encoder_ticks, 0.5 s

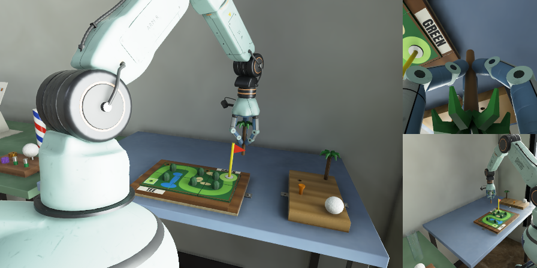R joints 39 34 92 5 48 30, 402 -349 121, -1 -2 -100, 31 -95 2, 6, tips 0 -10 146, 10 6 146, -10 6 146. Torso joints 269. Base. Camera -491 -199 410, 96 0 -29, 1 -100 4
2495,2431,3096,2107,2590,2384,6,0,-10,146,10,6,146,-10,6,146,269,0,0,2048

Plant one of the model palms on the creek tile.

2343,2353,3233,2073,2525,2561,0,0,4,138,-8,-5,133,8,-4,134,269,0,0,2048
